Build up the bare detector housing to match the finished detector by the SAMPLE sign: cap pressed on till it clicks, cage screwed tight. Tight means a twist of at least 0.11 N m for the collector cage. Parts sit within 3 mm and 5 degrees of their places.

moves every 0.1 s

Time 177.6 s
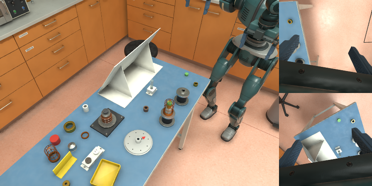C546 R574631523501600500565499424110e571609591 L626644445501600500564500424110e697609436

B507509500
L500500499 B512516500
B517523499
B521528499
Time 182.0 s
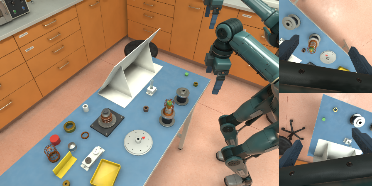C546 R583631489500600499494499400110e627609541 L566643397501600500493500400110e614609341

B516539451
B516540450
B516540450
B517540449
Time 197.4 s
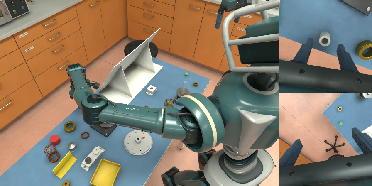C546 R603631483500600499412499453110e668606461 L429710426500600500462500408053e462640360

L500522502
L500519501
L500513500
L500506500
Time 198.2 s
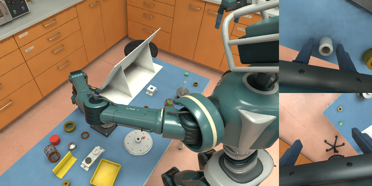C546 R602631483500600499412499453110e668606461 L428719427500600500462500407045e462644362

hold
hold
hold
hold
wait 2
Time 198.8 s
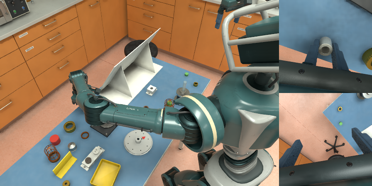C546 R602631483500600499412499453110e668606461 L428719427500600500462500407027e462644362

L501487500
L502473499
L507461496
L513455493
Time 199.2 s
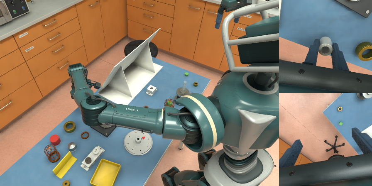C546 R602631483500600499412499453110e668606461 L431706426499600500462500408027e461640359

L521453491
L528456489500500499500e498481477
L533460488
L537464488
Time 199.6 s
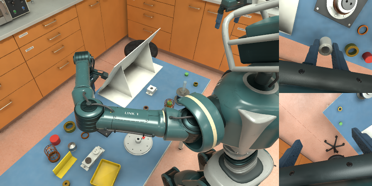C546 R602631483500600499412499453110e668605461 L443687421499600500462500408027e460632348

L540467489
L542469490
L545472492
L546474493
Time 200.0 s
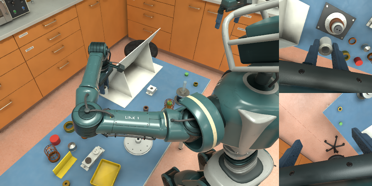C546 R602631483500600499412499453110e668605461 L462674416499600500462500408027e461629342

L548476495500500499500
L549477497e502488504
L550478500
L550480502
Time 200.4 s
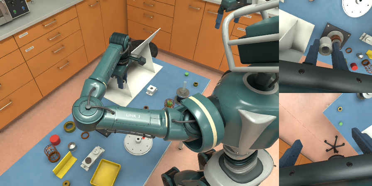C546 R603631483500600499412499453110e668606461 L483664415499600500462500408027e461624343

L550482504
L552483506
L552485508e508479528
L552486511e512477533
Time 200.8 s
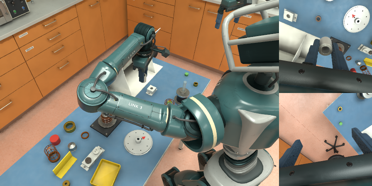C546 R602631483500600499412500453110e668605461 L505657418499600500462500408027e464616354

L551488513e514480536
L550490515e517481538
L549492518e521481539
L549494520e525483540
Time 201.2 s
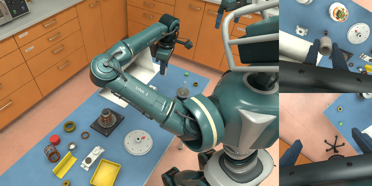C546 R602631483500600499412500453110e668605461 L527653425499600500462499407027e472607371

L549498523e528486540
L547502525e531490540
L545508527e532495539
L541515527e531500536
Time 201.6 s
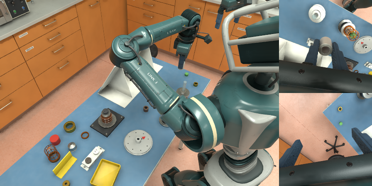C546 R603631483500600499412500453110e668606461 L548655435499600499462499407027e486603389

L533526524e525507531
L523534519e517513524
L511532511e508513515
L503524505
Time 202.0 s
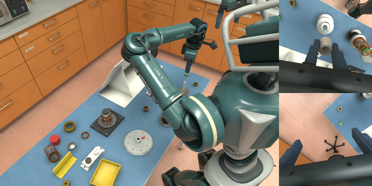C546 R603631483500600499412499453110e668605461 L556668442500600500462500407027e494607400

L500514501
hold
hold
hold
L499508500
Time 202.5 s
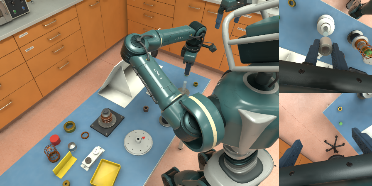C546 R602631483500600499412499453110e668605461 L557670442500600500462500407027e494608401

L499518500
L499523500
L499523500
L499519500
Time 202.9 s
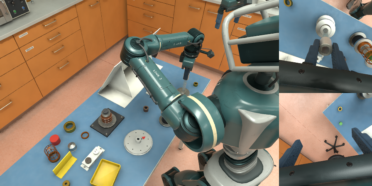C546 R602631483500600499412499453110e668605461 L556678442500600500462500407027e493613402

L500513500
L500510500
L500508499
hold
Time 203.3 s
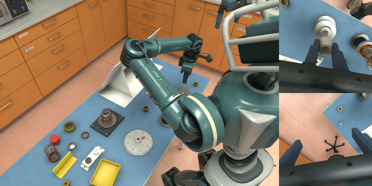C546 R602631483500600499412499453110e668605461 L556684442500600500462500408027e493615403

L500501500
hold
hold
L500507500
L500516500
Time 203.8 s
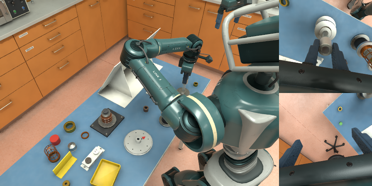C546 R603631483500600499412499453110e668605461 L556686442500600500462500407027e493616404

L500521500
L500521501
L500519500e502506503
L499517500
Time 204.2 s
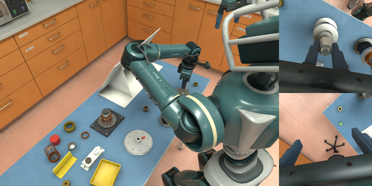C546 R602631483500600499412499453110e668605461 L556695442500600500462500408027e493620405

L500513500
L500509500500500500519
L500505500
hold
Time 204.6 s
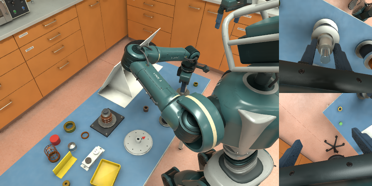C546 R602631483500600499412499453110e668606461 L556699442500600500462500407041e494622406

L500500500
hold
hold
R497510499500500500494e502499499 L500488500
R493522497500500500484e503499498 L500477500
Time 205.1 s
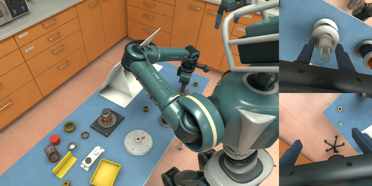C546 R602633483500600499412499453109e669605461 L556697442500600500462500408046e494621406

R490533495e502504501 L500470500
R487541494500500500483e500510505 L499468499
R486545494e498512507 L495470498
R486545494500500500487 L488476495
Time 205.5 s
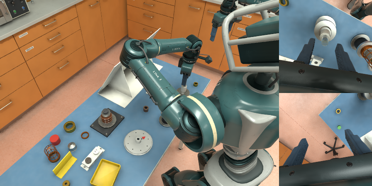C546 R597647481500600499412500453082e668609463 L556685442500600500462500408046e492614402

R486545493 L475482489
R485546493500500500487 L463486484
R485545493 L458491481
R486545494500500501488e489512508 L455494480
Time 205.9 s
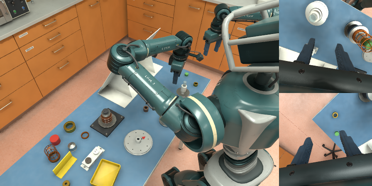C546 R590670477501600499411500454061e665615467 L541677435500600500462500408046e481613390

R487545494e487512508 L455496480
R487545494e486512508 L456497480
R487546494e483516509 L455498480
R488545495501500500500e483518509 L455498481
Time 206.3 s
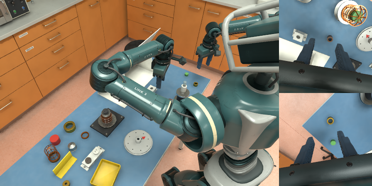C546 R584691474500600499411500454052e658621471 L521676427501600500462501408046e469616372

R490544496e484516507 L457499482
R492541496 L460499482e488509462
R495532498 L468499485e492505469
R498522499 L479499491
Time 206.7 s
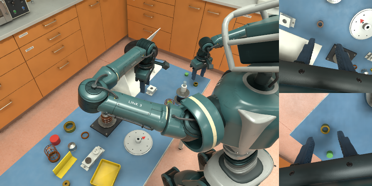C546 R581707473500600500411500454052e652627473 L505675420501600500462501408046e463619355

R501512500 L490500496
L497500499
hold
L500500500
R500501500
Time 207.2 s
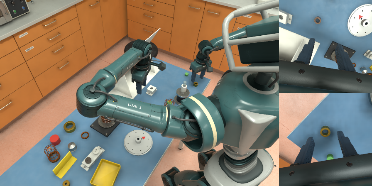C546 R581711473500600500411500454052e651629474 L501675418500600500462500408046e463620353

R500507501
R500514501
R500518501
R500519501
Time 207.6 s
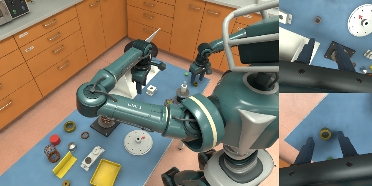C546 R581716473500600500411500454052e650632474 L501675418500600500462500408046e463620353

R500516500
R500510500
R500505500
hold
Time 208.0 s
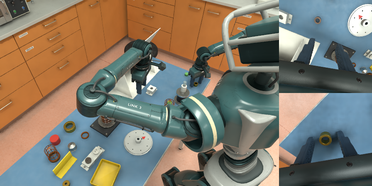C546 R581721473500600500411500454052e649634474 L501675418500600500462500408046e463620353

hold
R500500500500500500469
hold
hold
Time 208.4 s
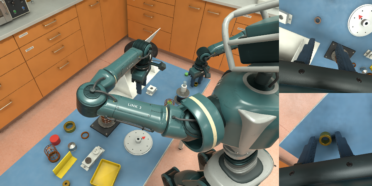C546 R581721473500600500411500454037e649634474 L501675418500600500462500408046e463620353

hold
hold
hold
hold
R500500500500500500495
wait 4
R499488499
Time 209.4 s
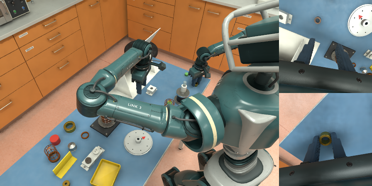C546 R581721473500600500411500454025e649634474 L501675418500600500462500408046e463620353

R497475496
R492466490
R487461483
R484459479
